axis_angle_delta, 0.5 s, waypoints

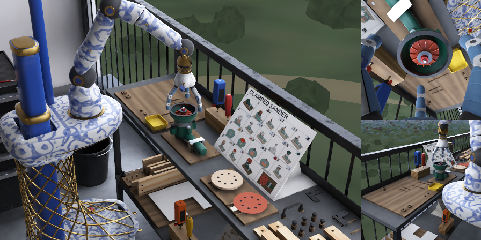R 411 -246 187, 0 -1 -100, -40 91 -1, 136, tips 0 -77 146, 65 38 147, -66 38 146. Base. Camera -596 -2033 1298, 42 76 -50, 88 -48 0

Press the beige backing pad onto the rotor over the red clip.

position: 0.0 0.0 0.0; rotation: 0.88 -0.48 0.00 0.5; gripper: 13.6; thumb: 0.0 0.0 0.0; index: 0.0 0.0 0.0; middle: 0.0 0.0 0.0
base: -0.2 -8.2 0.1
